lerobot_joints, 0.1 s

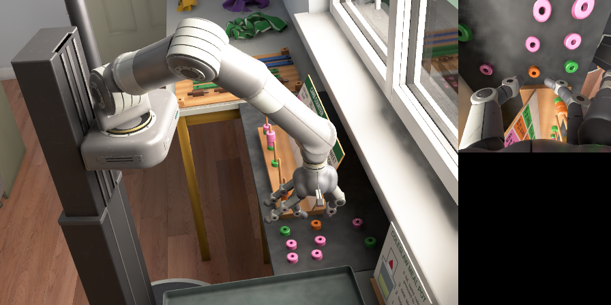R joints 45 57 42 113 -64 40 -162, 533 -43 57, -2 14 -99, -100 -6 1, 40, tips 0 -33 176, 30 125 157, 0 30 179, -30 125 156. Torso joints 878. Camera 531 -1227 1083, -14 81 -56, 99 10 -11
{"j1.pos": 45.3, "j2.pos": 57.2, "j3.pos": 42.4, "j4.pos": 112.8, "j5.pos": -63.8, "j6.pos": 40.0, "j7.pos": -162.3, "grip.pos": 26, "thumb_x.pos": 0.0, "thumb_y.pos": -32.7, "thumb_z.pos": 176.0, "index_x.pos": 30.3, "index_y.pos": 124.9, "index_z.pos": 156.6, "middle_x.pos": 0.0, "middle_y.pos": 30.5, "middle_z.pos": 178.5, "ring_x.pos": -30.3, "ring_y.pos": 125.1, "ring_z.pos": 156.5, "t1.pos": 877.8}

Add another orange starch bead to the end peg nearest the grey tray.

{"j1.pos": 45.0, "j2.pos": 57.4, "j3.pos": 41.9, "j4.pos": 112.9, "j5.pos": -64.2, "j6.pos": 39.1, "j7.pos": -161.6, "grip.pos": 26, "thumb_x.pos": 0.0, "thumb_y.pos": -32.0, "thumb_z.pos": 176.0, "index_x.pos": 30.3, "index_y.pos": 125.0, "index_z.pos": 156.5, "middle_x.pos": 0.0, "middle_y.pos": 30.6, "middle_z.pos": 178.5, "ring_x.pos": -30.3, "ring_y.pos": 125.2, "ring_z.pos": 156.4, "t1.pos": 877.8}
